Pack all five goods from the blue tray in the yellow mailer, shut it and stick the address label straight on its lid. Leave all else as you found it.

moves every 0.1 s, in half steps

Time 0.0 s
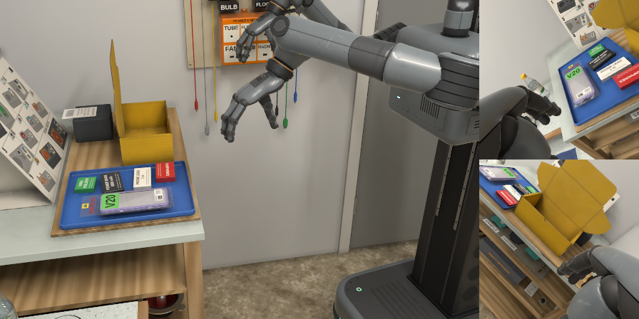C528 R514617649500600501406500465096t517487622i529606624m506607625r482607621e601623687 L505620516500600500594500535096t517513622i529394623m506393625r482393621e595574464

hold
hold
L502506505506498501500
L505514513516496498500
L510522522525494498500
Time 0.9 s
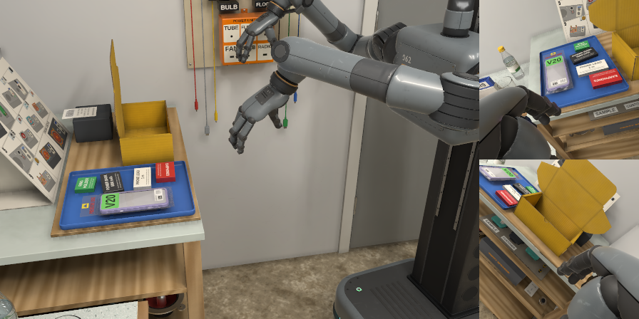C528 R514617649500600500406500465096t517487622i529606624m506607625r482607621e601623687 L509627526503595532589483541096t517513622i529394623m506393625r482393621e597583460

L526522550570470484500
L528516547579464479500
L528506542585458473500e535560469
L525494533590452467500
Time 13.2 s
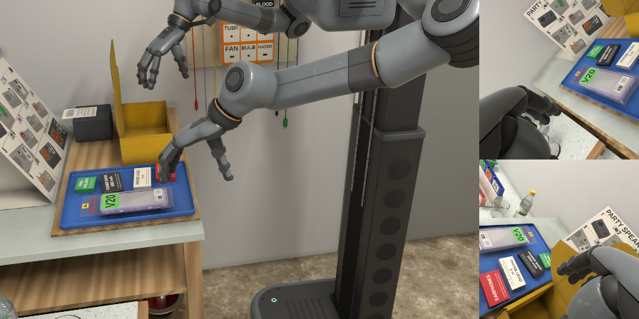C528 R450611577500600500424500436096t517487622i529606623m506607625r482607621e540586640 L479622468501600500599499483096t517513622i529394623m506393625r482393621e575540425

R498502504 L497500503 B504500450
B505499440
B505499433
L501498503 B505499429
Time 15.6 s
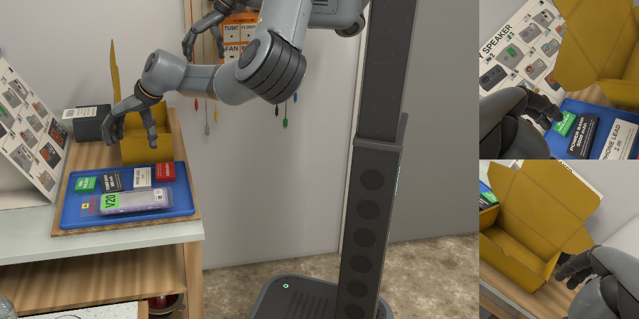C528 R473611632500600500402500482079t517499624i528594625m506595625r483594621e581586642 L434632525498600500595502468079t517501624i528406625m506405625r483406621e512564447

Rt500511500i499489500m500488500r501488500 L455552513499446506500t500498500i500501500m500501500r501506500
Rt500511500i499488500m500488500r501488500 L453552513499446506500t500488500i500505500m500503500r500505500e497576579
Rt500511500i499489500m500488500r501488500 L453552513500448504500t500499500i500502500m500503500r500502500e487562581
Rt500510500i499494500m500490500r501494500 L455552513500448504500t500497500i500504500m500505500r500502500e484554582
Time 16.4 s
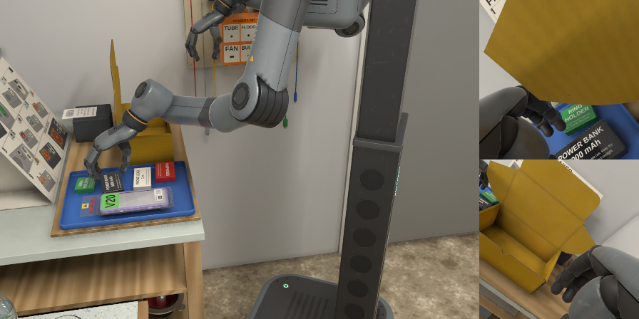C528 R473611632500600500402500482034t517521623i526571624m506573624r485574621e581586642 L418655529494600498595506532045t517480623i526421624m506416624r484414621e509588478

Rt500511498i500495499m500496499
Rt499495501i500504501m500502501
Rm500502500 L500500500
L499502502
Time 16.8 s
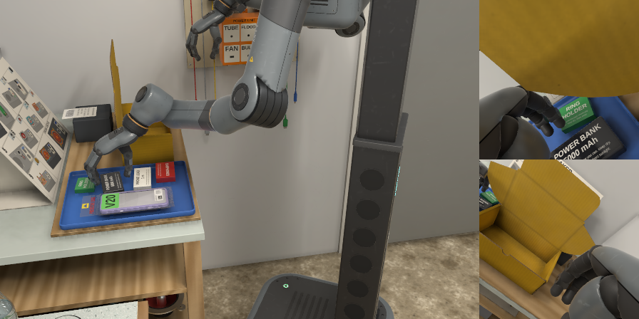C528 R473611632500600500402500482032t517523623i526571625m506572625r485573621e581586642 L418657529493600498594507532059t517491624i527416625m506415625r484415621e508589478

L501512503
Ri500501500 L501522503503500499500
L502522501
L500518500500500500500
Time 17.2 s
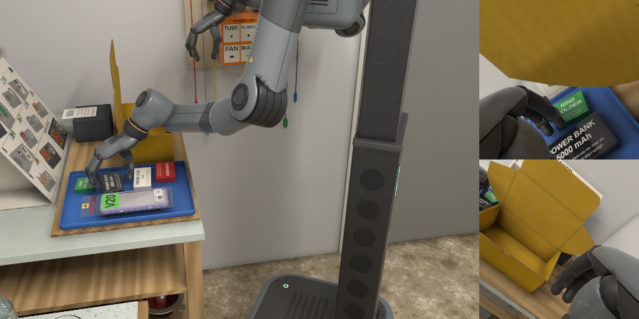C528 R473611632500600500402500482036t516521624i526573625m506573624r485573621e581586642 L418661530494600499594506533060t517491624i527416625m506415625r484415621e508589480

L500516500
L500514500
hold
hold
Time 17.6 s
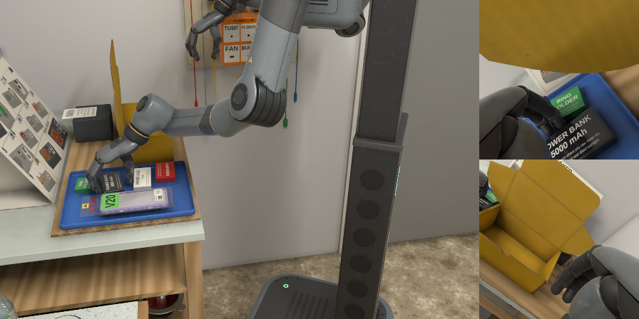C528 R473611632500600500402500482036t516521624i526573625m506573624r485573621e581586642 L418663530494600498594506533060t517491624i527416625m506415625r484415621e508589481

hold
Lt500495500i500505500m500506500r500505500
Lm500511500r501511500
Lt500495500i500505500m500505500r500505500
Lt500495500i500498500m500499500r500505500
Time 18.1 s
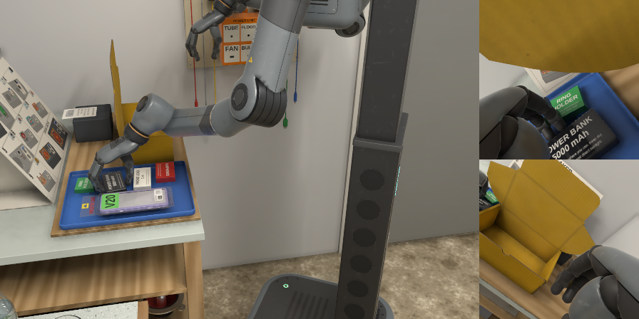C528 R473611632500600500402500482036t516521624i526573625m506573624r485573621e581586642 L418663530494600498594506533051t517489624i527420625m506421625r485422621e508589481

Lt500501500r500503500
Lt500496500i500503500m500503500r500505500
Lt500491499i499508499m500506499r500502500
Lt501486499i499509499m500506499r500502499
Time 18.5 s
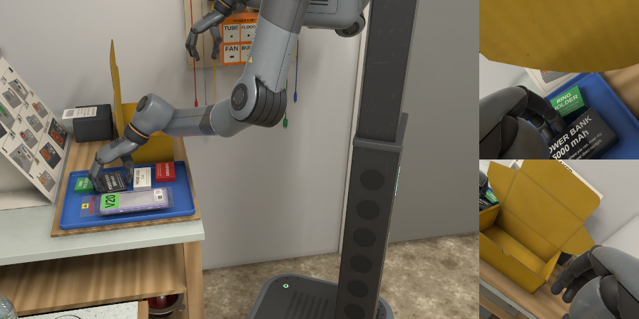C528 R473611632500600500402500482036t516521624i526573625m506573624r485573621e581586642 L418663530494600498594506533049t517488624i526422625m506423625r485425621e508589481

Lr500503499
Lt501486498i499507499m500505499
Lr500502500
Lt500486498
L499494502
L499484502
L510470502
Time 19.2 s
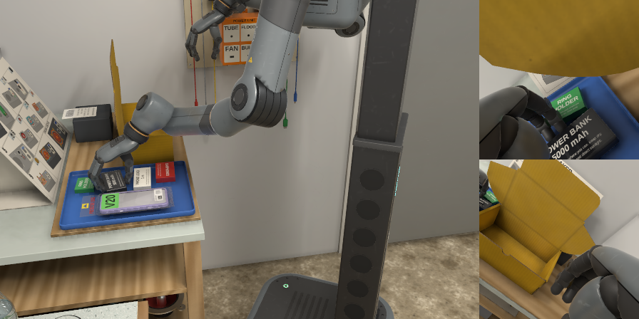C528 R473611632500600500402500482036t516521624i526573625m506573624r485573621e581586642 L418662530494600498594506533048t517487623i526423624m506423624r485425621e508589480

L528454506500502500500e517494477
L553446514e530494471
L574448521500502500500e543498475
L585454525500504500500e550500480
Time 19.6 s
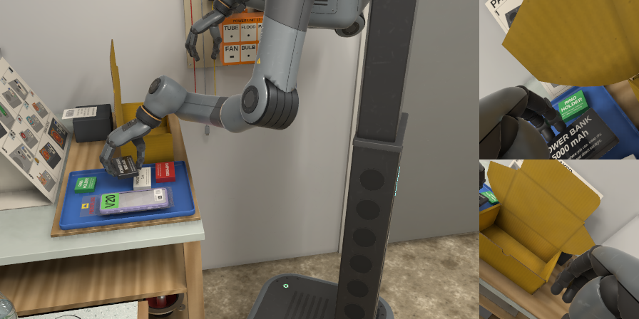C528 R473611632500600500402500482036t516521624i526573625m506573624r485573621e581586642 L428651532494600499595506531048t517487623i526423624m506423624r485425621e515589475

L587454531500504500500e548498486
L576454546500504500500e534504502
L558458564500506500500e517512522
L533466581e494520545
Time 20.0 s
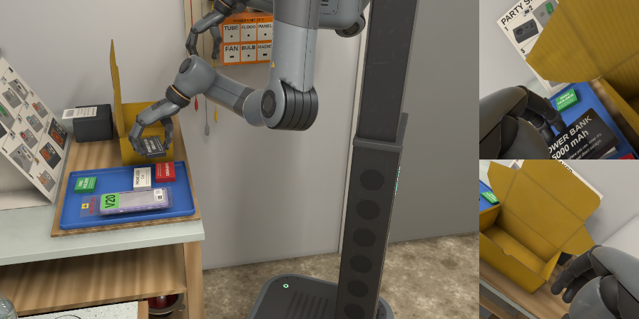C528 R473611632500600500402500482036t516521624i526573625m506573624r485573621e581586642 L443642540493600499596507529048t517487623i526423624m506423624r485425621e523589475

L506474594499504497500e472522566
L485484600499506497500e458520578
L475490600500506500500e453516580
L471494594e454510578
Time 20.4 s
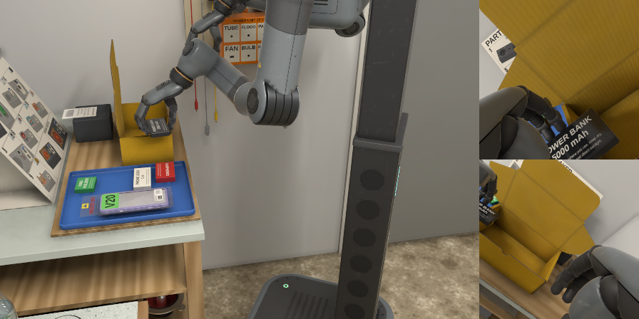C528 R473611632500600500402500482036t516521624i526573625m506573624r485573621e581586642 L443638563494600498597507524048t517487623i526423624m506423624r485425621e515594491

L470498585502504501500
L469500578e449494563
L466502575500504500500e432484551
L463506576501504498500e422474549
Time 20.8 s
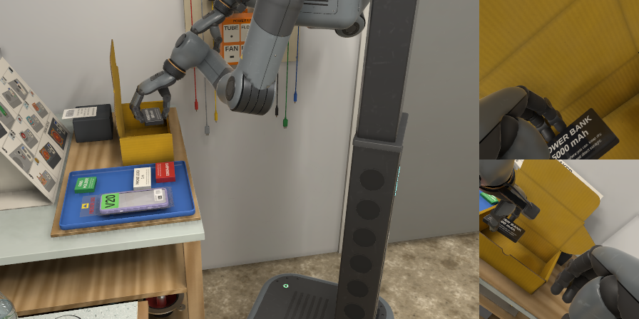C528 R473611632500600500402500482036t516521624i526573625m506573624r485573621e581586642 L436638581493600498597507522048t517487623i526423624m506423624r485425621e502593506

L462506573503504499500e424468550
L472504555e446472540
L487500525e475486518
L498498504
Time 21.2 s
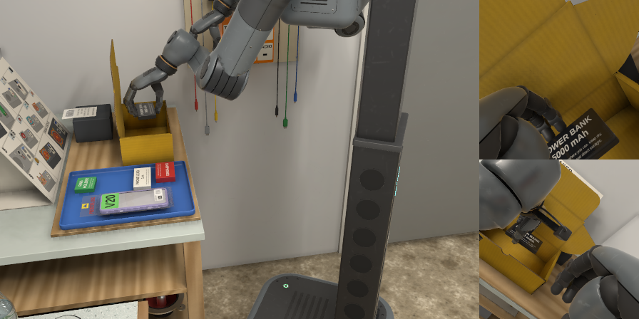C528 R472611632500600500402500482036t516521624i526573625m506573624r485573621e581586642 L430639593494600499598506520048t517487623i526423624m506423624r485425621e491587514

hold
L501498498
L499514502t502486499
L498538506
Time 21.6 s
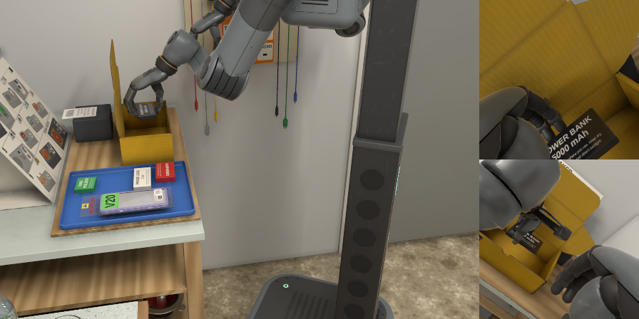C528 R473611632500600500402500482036t516521624i526573625m506573624r485573621e581586642 L430639593494600500598506520048t517487623i526423624m506423624r485425621e491587514

L499556506499500502500
L501560503
L503562499
L501562498
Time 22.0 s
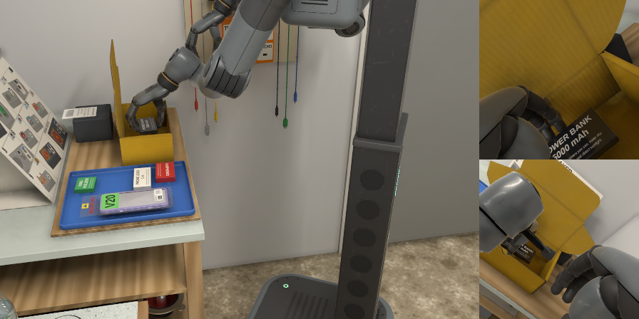C528 R473611632500600500402500482036t516521624i526573625m506573624r485573621e581586642 L430651594493600499598507520048t518487624i526423624m506423624r485425621e493587518

L500552500
L498534499
L500522500
L502516501
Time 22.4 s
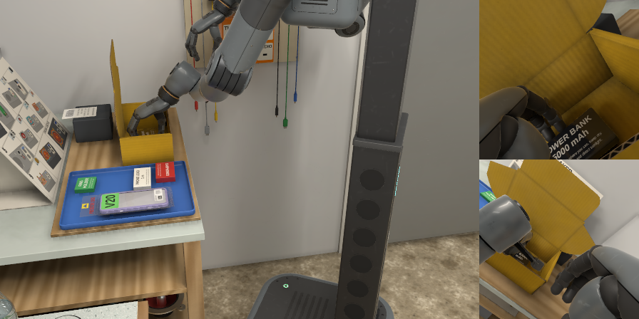C528 R473611632500600500402500482036t516521624i526573625m506573624r485573621e581586642 L430662594493600499598507520048t518487624i526423624m506423624r485425621e493587521

L501512498
hold
Lt500486498
hold
hold
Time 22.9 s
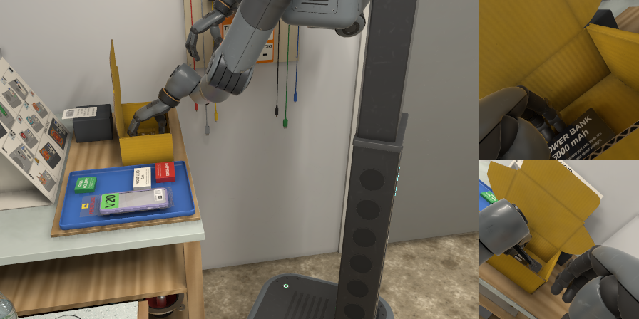C528 R473611632500600500402500482036t516521624i526573625m506573624r485573621e581586642 L430663594493600499598507520047t517487624i526423624m506423624r485425621e493587521

Lt500493500i500504500m500502500r500501500
Lt501500500i500500501m500501500r500501500
Lt500501500i500499500m500499500r500499500
Lt500502500i500498500m500498500r500498500
Lt500502500i500498499m500497500r500497500
Lt500503500i500497500m500497500r500497500
Lt500504500i500497500m500497500r500497500
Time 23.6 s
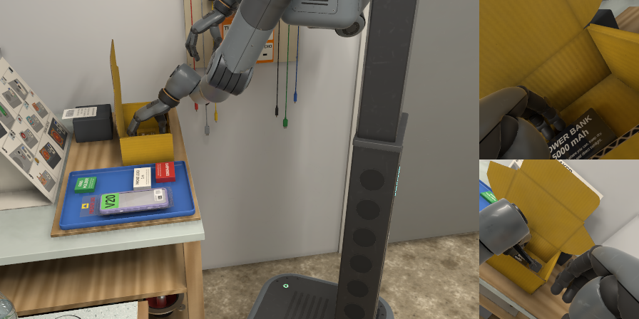C528 R473611632500600500402500482036t516521624i526573625m506573624r485573621e581586642 L430663594493600499598507520053t518489624i527419624m506420625r485422621e494587521

Lt500505500
hold
Lt500504500r500499500
Lt500504500
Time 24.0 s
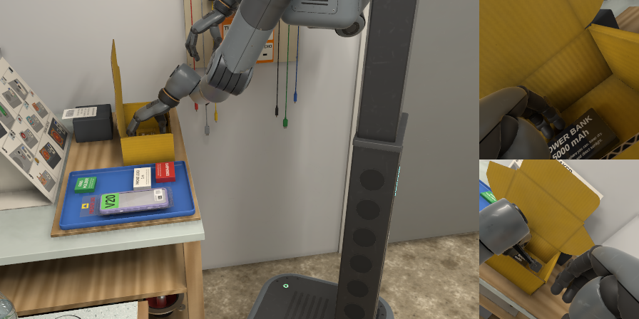C528 R473611632500600500402500482036t516521624i526573625m506573624r485573621e581586642 L430663593493600499598507520057t518492624i527417625m506418625r484420621e493587521

hold
hold
hold
L502456501t500507500i501494500m500492500r499491500e491500481
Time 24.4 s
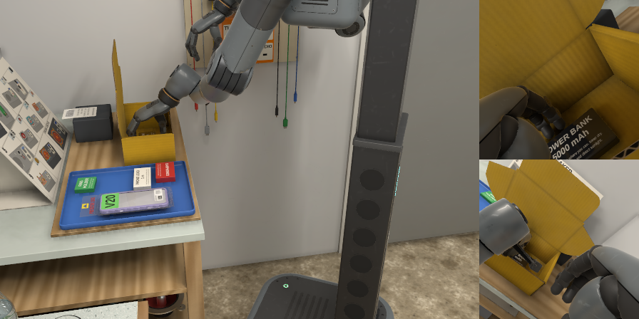C528 R473611632500600500402500482036t516521624i526573625m506573624r485573621e581586642 L430663594493600499598506520060t518494624i527417625m506418625r484420621e493587521

L502410501t500513499i501488500m500487500r499485500
L500388500t500514499i501484500m500483500r499484500
L503394493498504499500i501489501m500486500r499488500
L518422468498520499500t499503500r499492500
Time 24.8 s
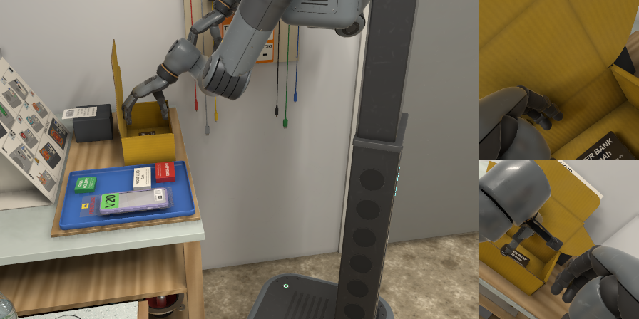C528 R473611632500600500402500482036t516521624i526573625m506573624r485573621e581586642 L430643593493600499598506519092t517509623i528400625m506401625r483402621e492588514

L533454442498536499500i500497499m500495499e505506396
L542480422499546497500m500499499e510496369
L546492413499550497500e515482363
L544498408499552497500e516466361
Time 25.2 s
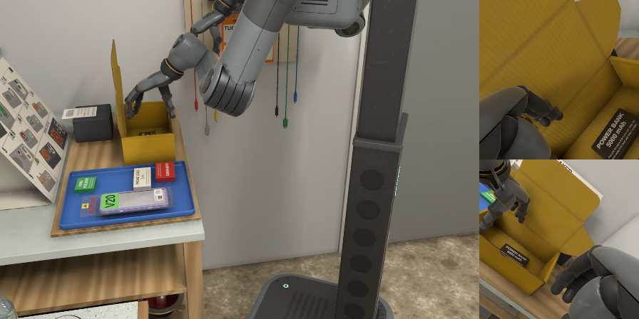C528 R473611632500600500402500482036t516521624i526573625m506573624r485573621e581586642 L437636580494600500600506492093t517509623i528401626m506397624r482398621e494587488

L536500406499552497500e514448365
L525504402497552497500e510428369
L515510398497552497500e505412381
L506514394499550497500e499398395
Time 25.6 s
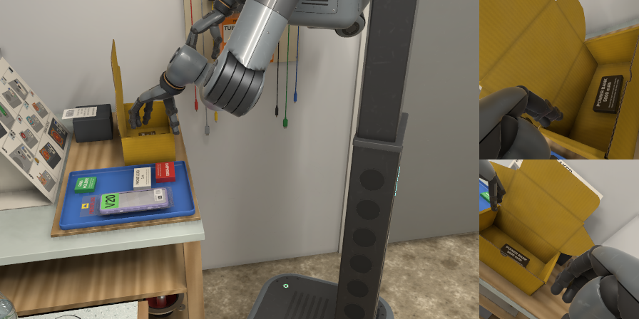C528 R473611632500600500402500482036t516521624i526573625m506573624r485573621e581586642 L445637557496600501586504450093t517509623i528402626m506397624r482398621e497572460

L498516393499550497500
L487520392499552497500
L479524395499552497500
L471526400499548497500
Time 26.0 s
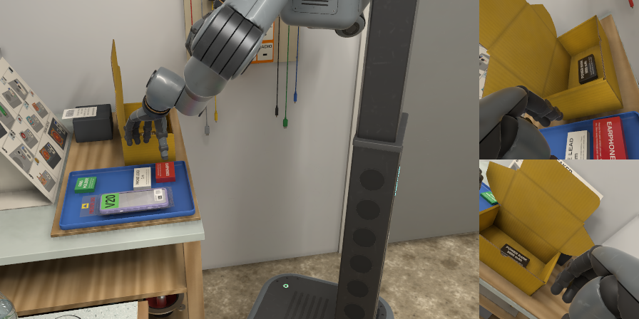C528 R473611632500600500402500482036t516521624i526573625m506573624r485573621e581586642 L444641536498600501564502424093t516509623i528402626m506397624r482398621e494549445

L465526404499546497500
L465522420499540497500
L466518433499530497500
L471518442498528499500e440458538
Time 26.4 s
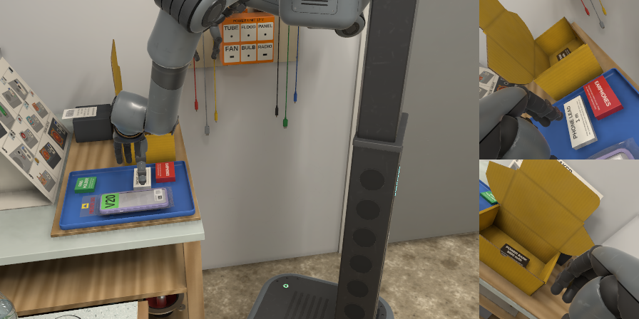C528 R473611632500600500402500482036t516521624i526573625m506573624r485573621e581586642 L437647516500600501534501406093t516509623i528402626m506397624r482398621e480531449

L480528450498524499500e464490528
L492546464499516497500
L497544481499508497500
L499522493
